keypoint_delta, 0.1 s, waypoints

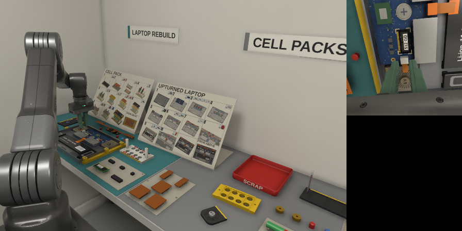R -433 501 1149, 0 100 0, -64 0 -77, 16. Base. Camera 553, 1 35 93, 100 -3 0

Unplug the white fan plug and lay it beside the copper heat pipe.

R500508500500500500500500500 B500500500
